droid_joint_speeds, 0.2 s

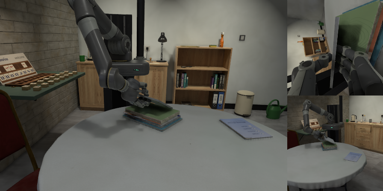R joints 40 53 34 116 -9 75 14, 371 101 121, -53 67 -52, 32 -41 -86, 2, tips 0 -19 174, 30 7 176, 0 6 177, -30 5 177. Torso joints 747. Base. Camera 1353 -110 434, -94 20 -29, 20 98 2

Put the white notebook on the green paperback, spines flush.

[0.02, 0.15, 0.01, -0.05, -0.07, -0.10, 0.06, 1.00, 0.000, -0.127, 0.064, 0.000, 0.058, 0.028, 0.000, 0.067, 0.035, 0.000, 0.065, 0.032, 0.002, 0.000, 0.000, 0.00]
